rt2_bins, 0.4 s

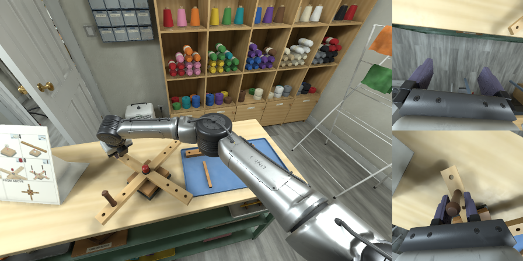R 734 -156 969, 36 -1 -93, -3 -100 0, 28. L 596 270 1106, 21 -19 -96, -64 -77 1, 94. Base. Camera 217 -61 1467, 50 -54 -67, -73 -68 0

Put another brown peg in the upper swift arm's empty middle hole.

0 114 128 141 128 128 128 162 128 128 128 128 128 128 0 128 128 128
